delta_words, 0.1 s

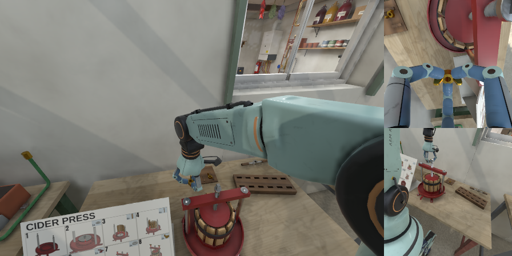R -4 435 333, 0 100 2, -52 2 -85, 15, tips 0 -16 132, 13 7 132, -14 8 132. Base. Camera 693, 0 50 86, 100 0 0

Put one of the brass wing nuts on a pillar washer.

R left 10 up 23 near 46 tipnear 1 ccw 8 close 15t500504497i492496495m509496494 B500500500
